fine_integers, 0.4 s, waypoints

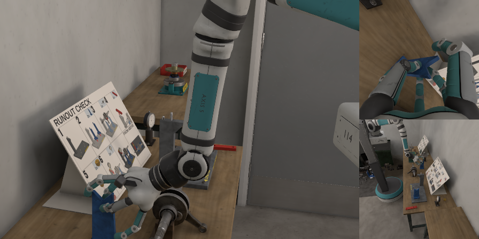R 573 -349 112, 79 -22 -58, -27 -96 0, 11, tips 0 -4 145, 52 -17 147, 8 16 144, -9 16 144, -71 -23 147. Base. Camera 491 546 657, -9 -94 -34, -100 8 3
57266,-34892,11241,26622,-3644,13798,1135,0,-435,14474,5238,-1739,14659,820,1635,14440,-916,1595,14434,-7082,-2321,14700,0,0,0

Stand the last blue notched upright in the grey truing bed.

57271,-34983,14866,26574,-3667,13830,0,0,1224,13333,5245,-1751,14651,320,530,13780,-388,390,13743,-7128,-2293,14710,-3,-18,0
